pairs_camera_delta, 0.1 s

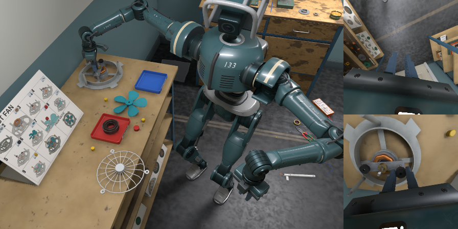R -422 -260 1523, 1 66 75, 11 75 -66, 25. L 258 279 969, 2 66 75, 60 60 -53, 20. Base. Camera 1065, -2 -66 -75

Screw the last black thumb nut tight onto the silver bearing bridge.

R: position x=+0 y=+6 z=+9 rotation rx=+0.1 ry=+0.0 rz=+0.0 grip=-25 | base forward=+0 left=+0 turn_left=+0.0
